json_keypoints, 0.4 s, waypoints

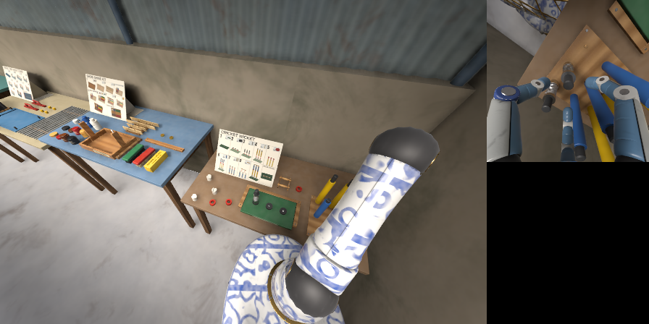R 301 -303 165, 0 0 -100, 98 -19 0, 62, tips 0 -39 146, 34 20 146, -34 20 146. Base. Camera 18 153 918, 66 2 -75, 2 -100 0
{"arm": {"points": [301.2, -303.6, 284.6, 260.8, -295.7, 164.6, 341.8, -311.0, 164.6], "thumb": [0.0, -39.0, 146.1], "index": [34.3, 19.7, 146.3], "middle": [-33.8, 19.7, 146.3]}, "base": [0.0, 0.0, 0.000]}

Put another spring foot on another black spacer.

{"arm": {"points": [302.3, -303.7, 243.1, 266.4, -296.7, 123.1, 338.5, -310.5, 123.1], "thumb": [0.0, -35.0, 146.1], "index": [30.3, 17.7, 146.3], "middle": [-29.8, 17.7, 146.3]}, "base": [0.1, 0.1, 0.000]}
